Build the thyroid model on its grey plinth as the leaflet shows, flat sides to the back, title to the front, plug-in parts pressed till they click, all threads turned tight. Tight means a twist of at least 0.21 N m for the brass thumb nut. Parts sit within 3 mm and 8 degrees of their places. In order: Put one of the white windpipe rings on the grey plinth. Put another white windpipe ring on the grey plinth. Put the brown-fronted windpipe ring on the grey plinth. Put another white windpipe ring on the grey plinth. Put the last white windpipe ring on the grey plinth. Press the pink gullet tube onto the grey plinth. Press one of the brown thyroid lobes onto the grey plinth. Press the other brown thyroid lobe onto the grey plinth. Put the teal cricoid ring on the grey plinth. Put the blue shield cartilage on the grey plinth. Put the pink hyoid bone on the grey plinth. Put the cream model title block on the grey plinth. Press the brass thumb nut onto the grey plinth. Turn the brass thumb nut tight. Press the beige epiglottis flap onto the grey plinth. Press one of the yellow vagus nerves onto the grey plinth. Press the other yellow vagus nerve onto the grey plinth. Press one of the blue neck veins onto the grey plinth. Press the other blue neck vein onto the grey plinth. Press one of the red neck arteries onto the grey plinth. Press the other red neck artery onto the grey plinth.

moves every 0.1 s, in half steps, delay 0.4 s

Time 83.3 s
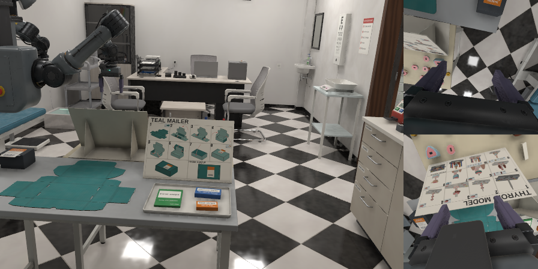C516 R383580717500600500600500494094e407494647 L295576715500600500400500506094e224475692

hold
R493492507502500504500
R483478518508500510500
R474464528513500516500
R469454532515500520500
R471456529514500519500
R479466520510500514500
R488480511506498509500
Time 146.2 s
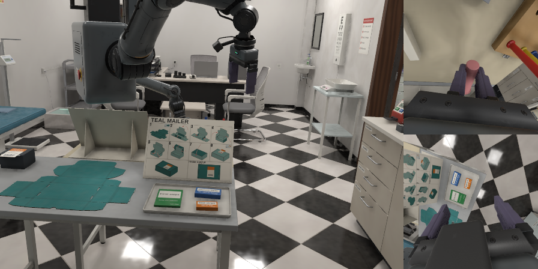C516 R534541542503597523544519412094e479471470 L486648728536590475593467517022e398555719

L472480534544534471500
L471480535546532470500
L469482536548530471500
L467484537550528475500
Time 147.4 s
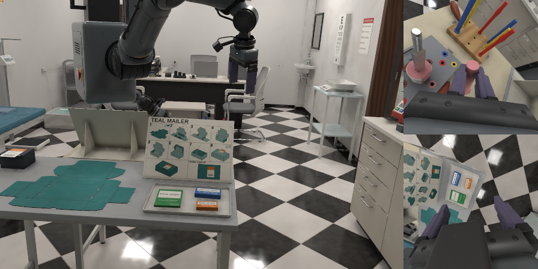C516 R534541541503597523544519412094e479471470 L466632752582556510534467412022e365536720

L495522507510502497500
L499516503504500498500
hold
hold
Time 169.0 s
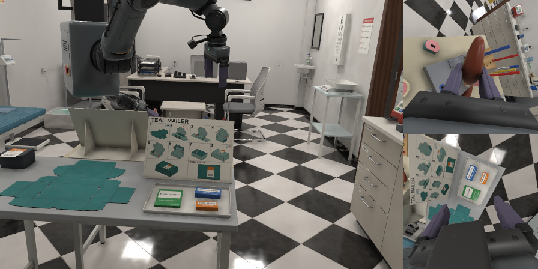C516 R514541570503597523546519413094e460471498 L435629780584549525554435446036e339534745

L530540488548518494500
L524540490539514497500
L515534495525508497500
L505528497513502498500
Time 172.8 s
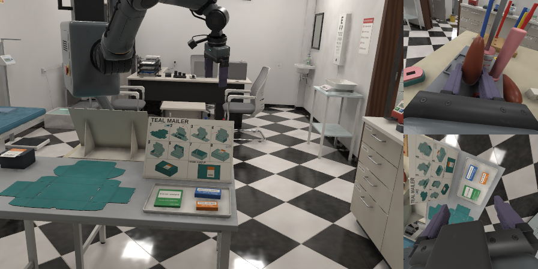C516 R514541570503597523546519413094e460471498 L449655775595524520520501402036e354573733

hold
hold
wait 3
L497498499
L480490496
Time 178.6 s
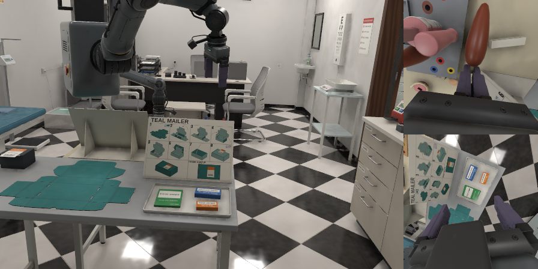C516 R514541570502597523546519413094e460471498 L445646747500600500493500400008e375552747

L562538477501520497500
L533536486501512497500
L511532495
L502518499
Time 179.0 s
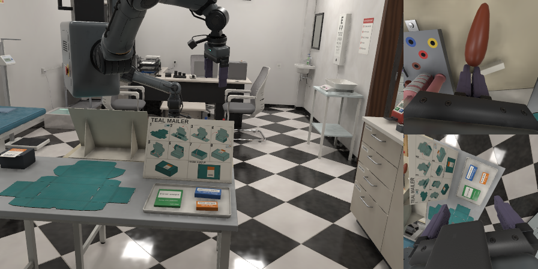C516 R514541570503597522546519413094e460471499 L467652738499600500466499406008e397557741

hold
hold
L500510500
L500518500
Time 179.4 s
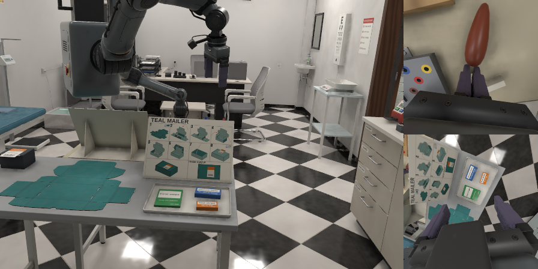C516 R514541570503597522546519413094e460471499 L473660736500600500459500409008e407561735

L500514500
hold
hold
hold
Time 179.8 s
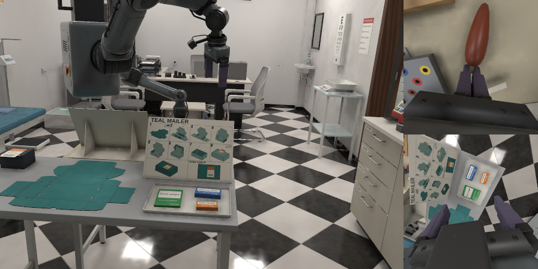C516 R514541570503597523546519413094e460471498 L473661736500600500459500409008e407561735

hold
hold
hold
L502500499
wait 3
L500500500500500500510
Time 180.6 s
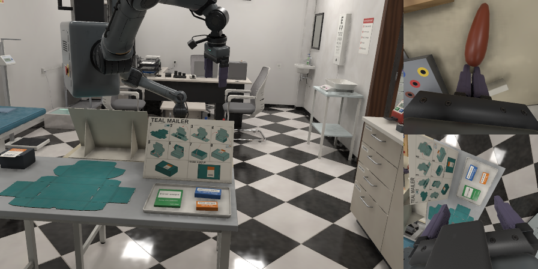C516 R514541570503597523546519413094e460471498 L473663736500600500459500409008e407562734

hold
hold
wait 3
L500490500
L500470500
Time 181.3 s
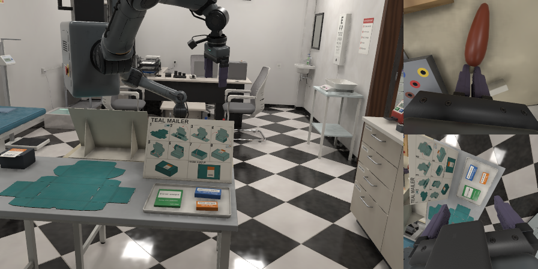C516 R514541570503597523546519413094e460471498 L474663736500600500459500409017e408562734

L501446502
L501424502
L501404502e494442529
L501392502e499418534
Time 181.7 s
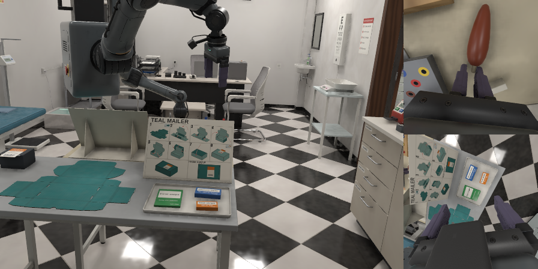C516 R514541570503597523546519413094e460471498 L474662735500600500459500409018e407562734

L501384502e502404532
L500384500e506398526
L500384500e502396519
L498382501e497394512
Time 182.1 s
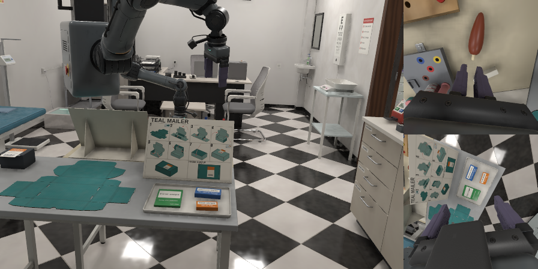C516 R514541570503597523546519413094e460471498 L474642736501600500459501409018e405554739

Re500500500 L498384501e500396504
L500386500e497404499
L500394500e498410492
L501408502e498418487
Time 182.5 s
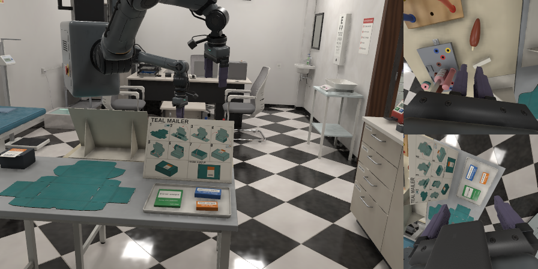C516 R514541570503597523546519413094e460471498 L474617736501600500459501409018e405532745

L498426501e498438487
L500444500e498448487
L502466499e504466489
L500486500e502484495
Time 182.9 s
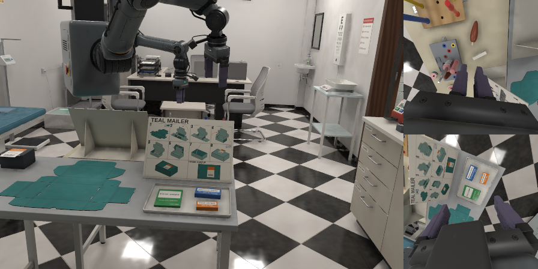C516 R514541570502597523546519413094e460471498 L474593736501600500459500409018e404510746

Le502498499
hold
hold
B502500498
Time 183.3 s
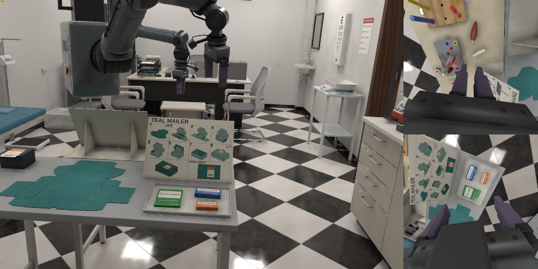C516 R514541570503597523546519413094e460471498 L474582736500600500459500409018e403499743

L500500500 B505500491
B508500482
B513499473
B517499464
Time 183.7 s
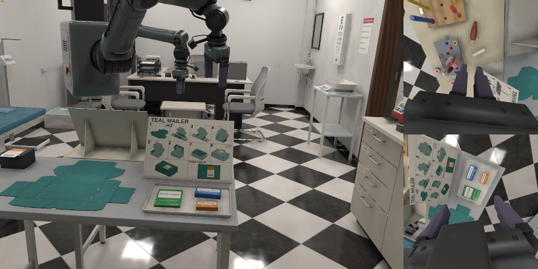C516 R514541570503597523546519413094e460471498 L474582736500600500459500409018e403498743

B521499456
B525499448
B528499441
B531498436
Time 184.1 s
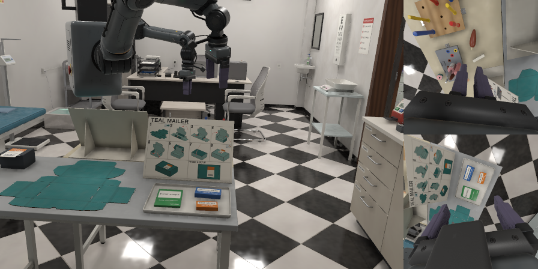C516 R515541564504597522540519410094e458471496 L486582732500600500453500412018e413498744

B533498431
B535497426
B536497423
B537497422
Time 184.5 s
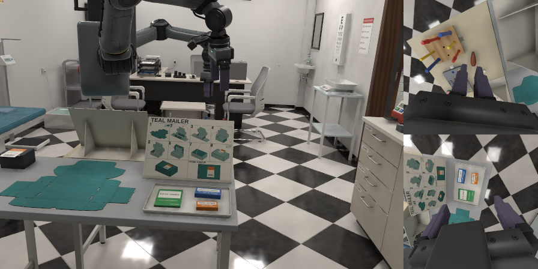C516 R517541548508597522524519405094e449471491 L516582718500600500439500421018e444498743

B538497421
B538497421
B536497423
B535498426
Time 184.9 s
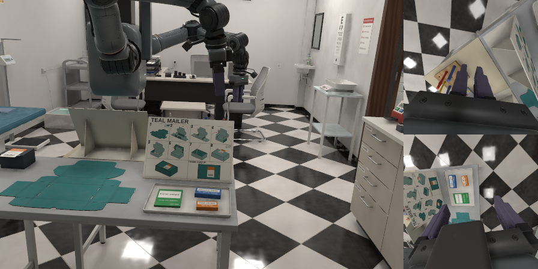C516 R515541529512597520505519402094e436471486 L549582696500600500424500435018e488498732

B534498429
B531498434
B528498439
B526498446
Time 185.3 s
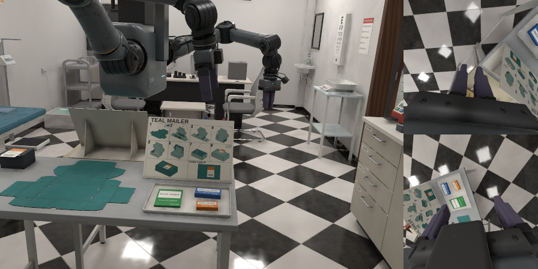C516 R507541504517597516478519404094e421471484 L584582655500600500409500458018e531498710

B523499453
B518500461
B514500470
B510499479
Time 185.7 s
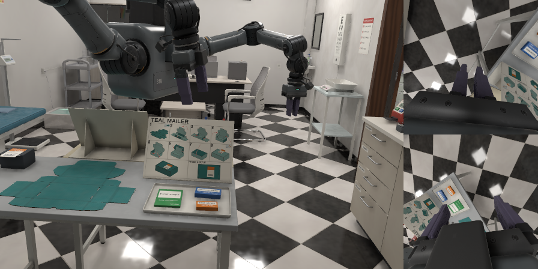C516 R496541487520597512459519411094e408471486 L602582620500600500403500477018e562498684

B506500488
hold
hold
hold
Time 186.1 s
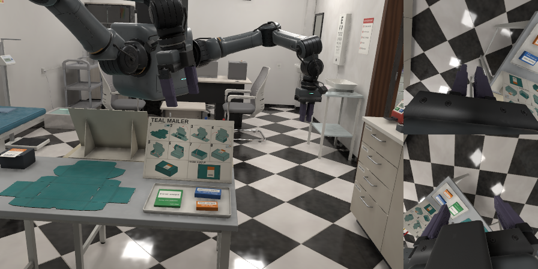C516 R489541479521597510450519416094e400471488 L610582600500600500401500488018e578498666

hold
hold
hold
hold
